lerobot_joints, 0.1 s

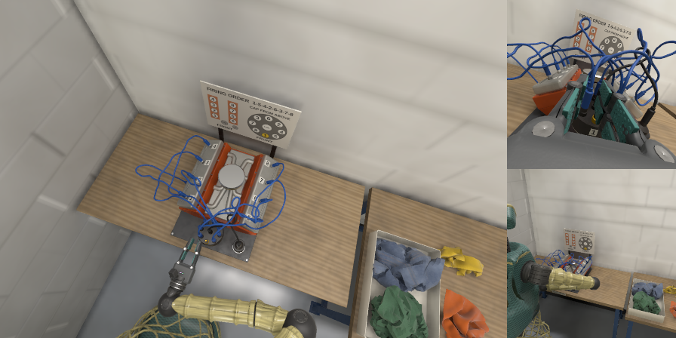R joints 55 32 70 128 -46 103 99, 570 0 218, 100 3 1, 3 -100 -1, 24. Torso joints 823. Base. Camera 509 -210 1303, 40 9 -91, 35 -93 6
{"j1.pos": 55.3, "j2.pos": 32.0, "j3.pos": 69.6, "j4.pos": 127.8, "j5.pos": -45.9, "j6.pos": 103.2, "j7.pos": 99.4, "grip.pos": 21, "t1.pos": 822.9, "forward.pos": 0.0, "left.pos": 0.0, "turn_left.pos": 0.0}

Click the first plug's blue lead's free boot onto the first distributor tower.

{"j1.pos": 52.3, "j2.pos": 32.3, "j3.pos": 70.9, "j4.pos": 129.3, "j5.pos": -48.8, "j6.pos": 103.7, "j7.pos": 96.8, "grip.pos": 21, "t1.pos": 822.7, "forward.pos": 0.0, "left.pos": 0.0, "turn_left.pos": 0.0}
